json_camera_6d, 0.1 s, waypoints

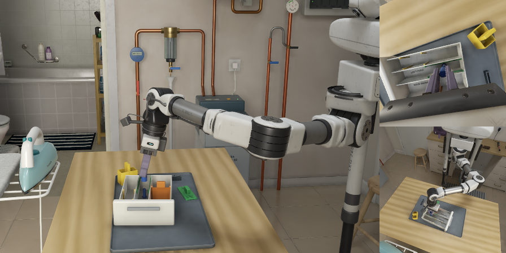R -136 132 1370, -24 93 27, -2 -28 96, 16. Camera 604, 1 -96 -28
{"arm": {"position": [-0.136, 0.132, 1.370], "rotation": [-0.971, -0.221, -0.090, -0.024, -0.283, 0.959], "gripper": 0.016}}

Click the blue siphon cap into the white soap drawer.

{"arm": {"position": [-0.137, 0.148, 1.376], "rotation": [-0.971, -0.221, -0.090, -0.025, -0.283, 0.959], "gripper": 0.008}}
